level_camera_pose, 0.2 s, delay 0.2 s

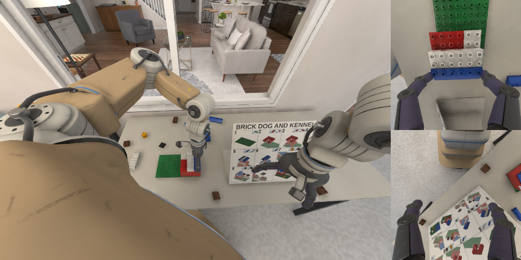R 246 399 134, 0 100 0, -74 0 67, 126, tips 0 -74 146, 0 74 147. L 8 554 304, 0 100 0, -2 0 100, 88, tips 0 54 146, 0 -50 146. Base. Head 42 48. Camera 643, 0 75 67, 100 0 0
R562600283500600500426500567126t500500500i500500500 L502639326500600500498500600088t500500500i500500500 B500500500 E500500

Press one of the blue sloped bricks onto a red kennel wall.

L502640326500600500498500600074t500472498i500540493 E499500
